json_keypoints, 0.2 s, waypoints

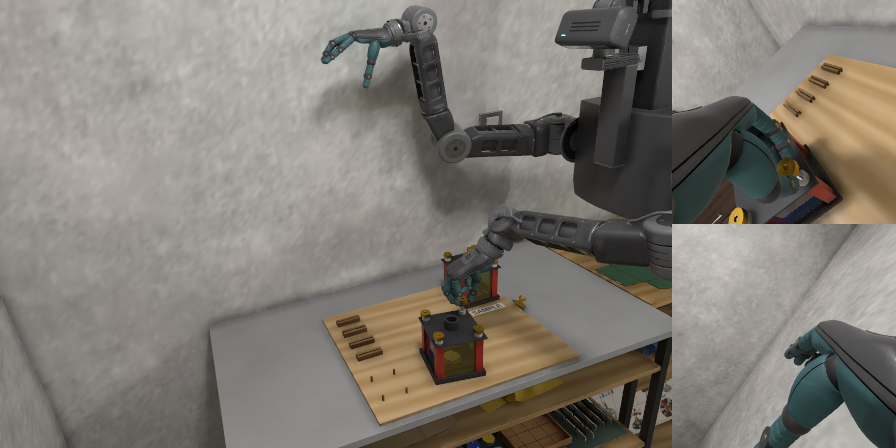R 666 -286 709, 59 -6 -81, 80 -7 59, 96, tips 15 -12 123, 21 106 124, 4 106 125, -13 107 122. L 515 -3 165, 0 1 -100, -96 27 0, 17, tips 15 -30 124, 24 -62 125, 5 -61 125, -11 -43 56. Base. Camera 1069 879 830, -25 -88 -39, -94 31 -10
{"right": {"points": [595.2, -279.5, 805.5, 619.5, -282.3, 674.5, 712.6, -290.0, 743.3], "thumb": [14.9, -12.0, 123.1], "index": [21.1, 105.7, 124.2], "middle": [3.9, 106.3, 125.3], "ring": [-12.5, 106.7, 121.6]}, "left": {"points": [514.7, -4.2, 285.0, 497.2, 1.7, 165.1, 532.5, -8.1, 165.0], "thumb": [14.9, -29.9, 124.2], "index": [23.9, -61.5, 125.5], "middle": [5.5, -61.5, 125.3], "ring": [-10.7, -42.7, 55.7]}, "base": [0.0, 0.0, 0.000]}

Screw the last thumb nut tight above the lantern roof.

{"right": {"points": [595.2, -279.5, 805.7, 619.5, -282.3, 674.7, 712.6, -289.9, 743.6]}, "left": {"points": [515.0, -4.3, 281.4, 504.5, -0.4, 161.4, 525.7, -6.3, 161.4], "thumb": [16.8, -46.1, 119.4], "index": [22.9, -53.3, 122.4], "middle": [5.4, -53.7, 122.2], "ring": [-10.8, -42.7, 55.6]}, "base": [0.1, 0.0, 0.000]}
